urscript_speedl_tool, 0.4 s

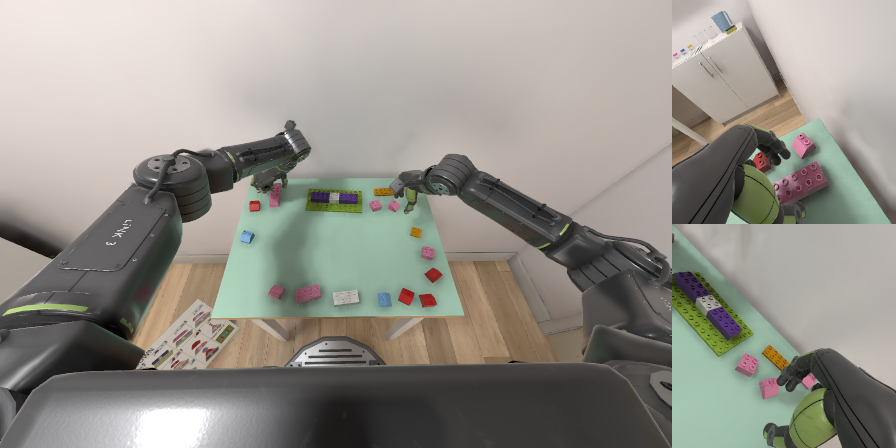R 198 505 431, 2 100 -1, -19 1 98, 46, tips 15 16 124, 23 77 125, 7 78 126, -10 40 66, -22 39 59. L -210 543 536, 0 98 21, 100 -1 6, 54, tips 15 -13 124, 24 -81 125, 6 -82 125, -10 -40 66, -21 -39 59. Base. Head -1 55. Camera 1346, 0 82 57, 100 0 0

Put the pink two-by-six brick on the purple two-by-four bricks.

speedl(in_tool([0.000, 0.000, 0.000, 0.00, 0.00, 0.00]), a=5) # right
rq_move(132) # right
set_thumb([0.000, 0.000, 0.000]) # right
set_index([0.000, 0.000, 0.000]) # right
set_middle([0.000, 0.000, 0.000]) # right
set_ring([0.000, 0.000, 0.000]) # right
set_little([0.000, 0.000, 0.000]) # right
speedl(in_tool([-0.028, -0.012, 0.070, -0.02, -0.01, 0.02]), a=5) # left
rq_move(112) # left
set_thumb([0.000, 0.000, 0.000]) # left
set_index([0.000, 0.000, 0.000]) # left
set_middle([0.000, 0.000, 0.000]) # left
set_ring([0.000, 0.000, 0.000]) # left
set_little([0.000, 0.000, 0.000]) # left
set_base([0.000, 0.000, 0.000])
set_head([0.00, 0.00])
